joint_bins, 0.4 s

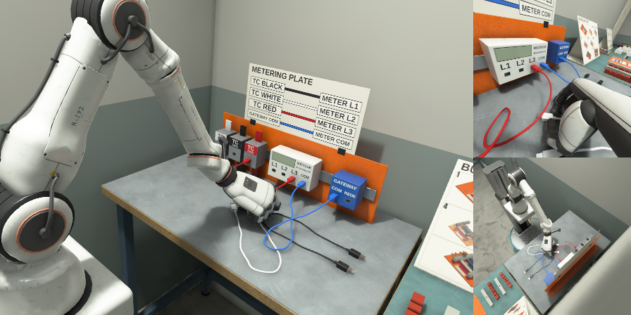R joints -1 25 124 -113 31 165, 667 -61 -1, 39 16 -90, 42 -91 2, 1, tips 25 49 154, 26 82 156, 9 61 93, -14 58 83, -30 58 75. Torso joints 512. Base. Camera -101 -543 596, 72 55 -42, 63 -77 8

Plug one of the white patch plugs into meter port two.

128 122 134 129 128 127 0 128 131 127 129 125 127 128 129 126 127 129 126 128 128 127 128 128 128 128
